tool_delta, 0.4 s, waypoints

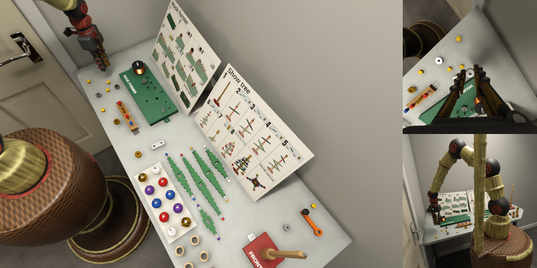R -438 787 755, -1 100 -1, 7 1 100, 21. Base. Camera 877, 1 89 46, 100 -1 0

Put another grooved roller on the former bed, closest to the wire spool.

R389499472500499590479 B500500500
